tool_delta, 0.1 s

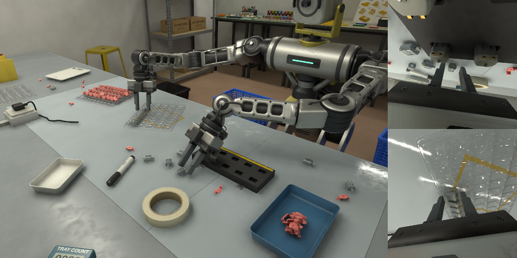R -226 458 1034, -4 98 -17, 98 0 -22, 39. L -31 465 624, -55 77 -34, 53 0 -85, 34. Base. Camera 486, -1 48 88, 100 2 0

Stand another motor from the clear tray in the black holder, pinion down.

R501500506 L503500504500500500500 B500500500
